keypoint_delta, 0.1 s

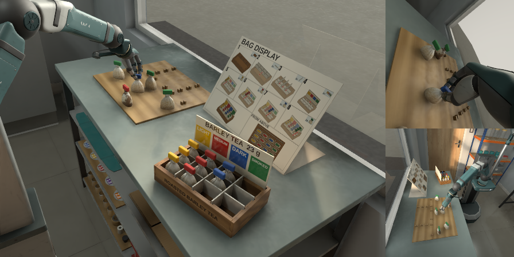R -195 559 1151, 24 97 5, 15 -9 98, 8, tips 15 36 124, 21 59 125, 4 60 125. Base. Camera 642, 3 57 82, 100 -5 0

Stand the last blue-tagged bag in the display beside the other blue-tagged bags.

R500500500502500508499501492t500503499i499496499m500500500 B500500500
